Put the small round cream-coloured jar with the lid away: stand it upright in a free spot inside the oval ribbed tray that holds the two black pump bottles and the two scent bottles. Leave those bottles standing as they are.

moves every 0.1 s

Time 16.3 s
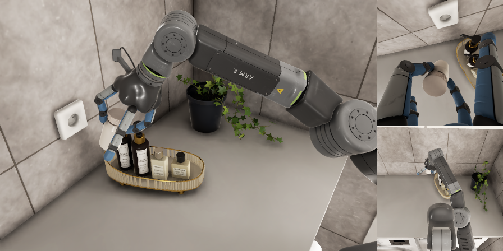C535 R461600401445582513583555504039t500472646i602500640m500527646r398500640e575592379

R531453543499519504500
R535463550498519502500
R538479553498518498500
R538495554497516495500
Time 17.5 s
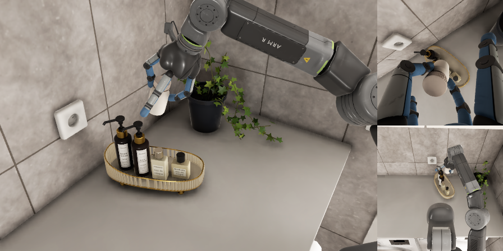C535 R484598430456586525583550474039t500472646i602500640m500527646r398500640e591583392

hold
hold
R500507501499499498500
R500514503499499496500
R499524504498498494500
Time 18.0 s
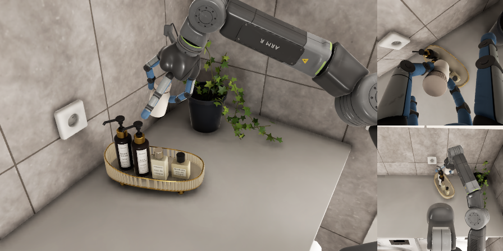C535 R484600431458587524584548474039t500472646i602500640m500527646r398500640e590583392

R499530505497497492500
R499537506496496490500
R500542506495495489500
R500546506495495489500
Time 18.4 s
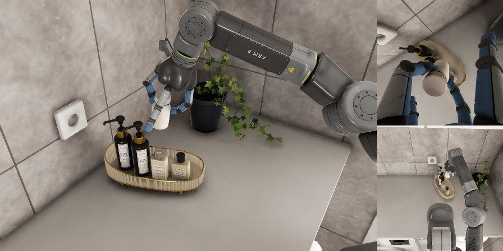C535 R484611432466592518589538476039t500472646i602500640m500527646r398500640e585589393

R500548505496495489500
R499550504496495489500
R499550503497496490500
R500549502497498492500
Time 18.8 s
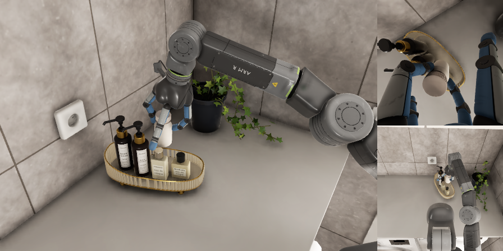C535 R484626433476596513594527479039t500472646i602500640m500527646r398500640e580597394

R500547502498499494500
R500543501
R500539501499500498500
R500532500499500499500
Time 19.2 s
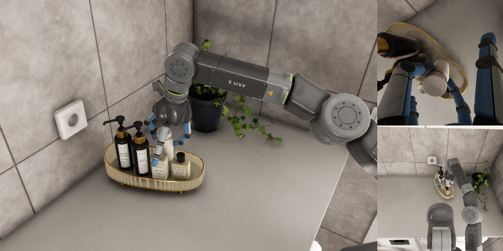C535 R484640434480597511595522479039t500472646i602500640m500527646r398500640e581599398

R500526500
R500520500
R500514500
R500508500
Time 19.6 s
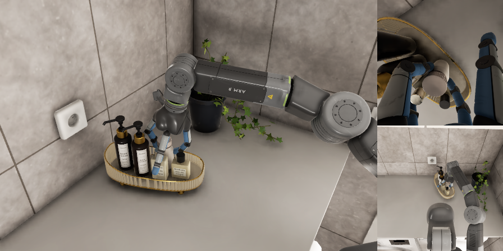C535 R484646434480597510595522479039t500472646i602500640m500527646r398500640e583600401

R500504500
hold
Ri499500500m498477490r501500500
hold
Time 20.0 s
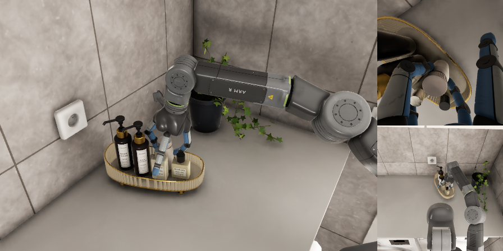C535 R484647434480597510595522479039t500472646i600500640m500527646r400500640e583600401

hold
Rt500508497i501500500m500488495r499500500
Rt500501500i499500501m501500500r501500501
Rt500499500i500500501m501501500r500500501
Rt500499500m500501500
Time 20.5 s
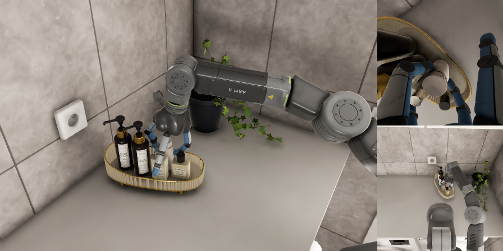C535 R484647434480597510595522479042t500471646i600500640m500529646r400500640e583600401

Rt500498500m500501500
Rt500498500m500502500
Rt500492500i505500497m500509500r495500497
Rt500492500i511500492r489500492
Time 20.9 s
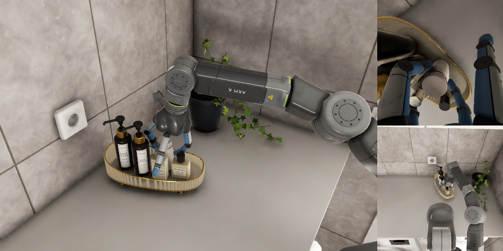C535 R484647434480597510595522479049t500467646i600500641m500532646r400500641e583600401

Rt500495500
Ri506500496r494500496
R500495500i505500496r495500496
R500487500i505500495r495500495
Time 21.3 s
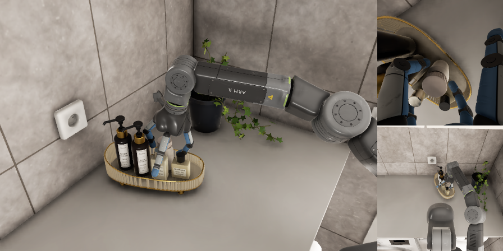C535 R484647434480597510595522479060t500462646i609500634m500538646r391500634e583600401

R500475500500500501500i505500495r495500495
R500463500501500503500r497500497
R504452498i504500496
R510442495502500503500i504500496
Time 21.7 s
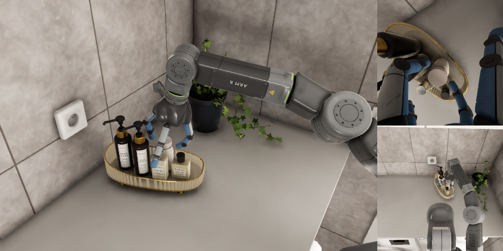C535 R484637434478597511595524479060t500462646i610500633m500538646r389500633e582598399

R521439490501500501500t500493501m500507501
R534441484500500499500t500488501m500512501
R543450480498500497500t500483500m500517500
R547460479t500483500i504500496m500518500r496500496
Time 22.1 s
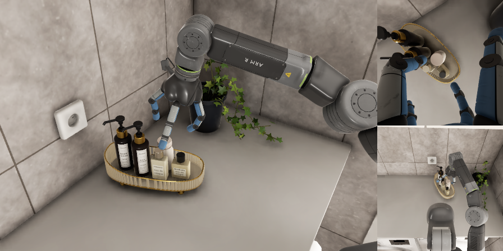C535 R492619430478597511595524479082t500450647i610500633m500549647r389500632e589589397

R545470480t500482500m500519500
R539479482t500482500m500519500
R529487486500500499500t500484500m500519500
R517493491t500481499i504500496m500518499
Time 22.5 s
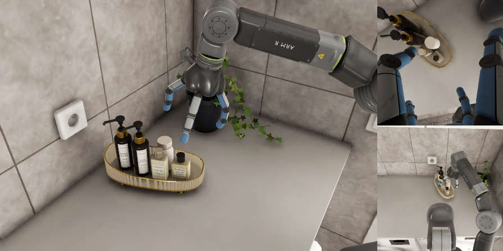C535 R504611423479597510595523478128t500428647i610500633m500572647r389500632e603578398

Rt500488500m500514499
Rt500493500
Rt500497500
Ri504500496
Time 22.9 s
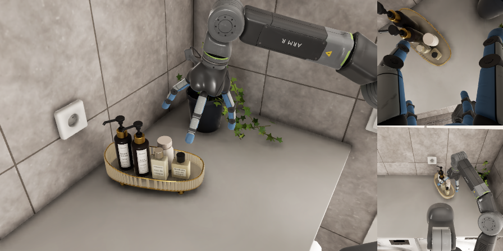C535 R506611422480597510595522478150t500415647i610500634m500586646r389500632e605577398

hold
hold
Rt500501500
hold
Ri504500497
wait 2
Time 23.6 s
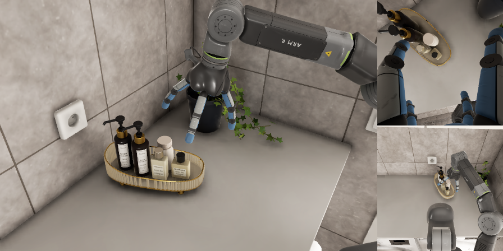C535 R506611422480597510595522478150t500414647i611500633m500586646r389500632e604577398

Ri504500496
hold
Ri504500497
Ri503500498
Ri503500497
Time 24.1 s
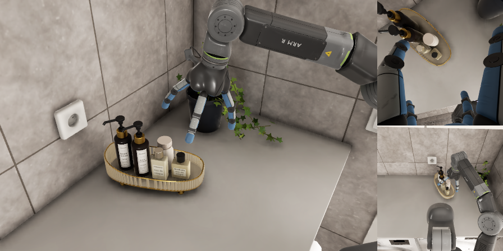C535 R506611422480597510595522478150t500414647i614500630m500586646r389500632e605577398

hold
Ri502500498
done
